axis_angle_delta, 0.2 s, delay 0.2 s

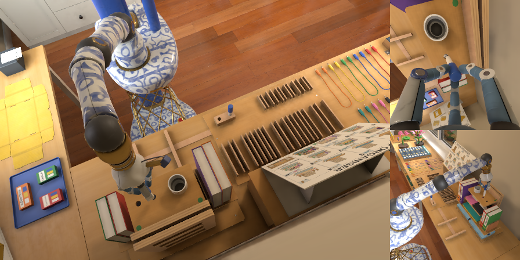R 708 -107 429, 25 -2 -97, 69 -70 19, 19, tips 0 -19 146, 15 8 145, -14 8 145. Base. Camera 928 16 1129, -42 9 -90, 39 92 -9

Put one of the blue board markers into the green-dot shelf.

position: -0.2 0.1 -0.8; gripper: 0.4; thumb: 0.0 0.6 -0.3; index: -0.6 -0.4 -0.3; middle: 0.6 -0.4 -0.3
base: 0.0 0.0 0.0
